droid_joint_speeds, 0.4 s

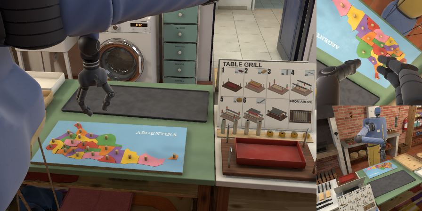R joints 89 49 -111 132 -74 -15 54, 519 -227 982, 0 1 -100, -46 89 1, 41, tips 0 -33 177, 15 31 179, -15 31 178. Torso joints 874. Base. Camera -636 -547 1670, 86 5 -50, 5 -100 -2

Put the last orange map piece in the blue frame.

[0.10, -0.03, -0.11, 0.00, 0.07, 0.03, 0.02, 0.71, 0.000, 0.000, 0.000, 0.000, 0.000, 0.000, 0.000, 0.000, 0.000, 0.002, 0.000, 0.000, 0.000]
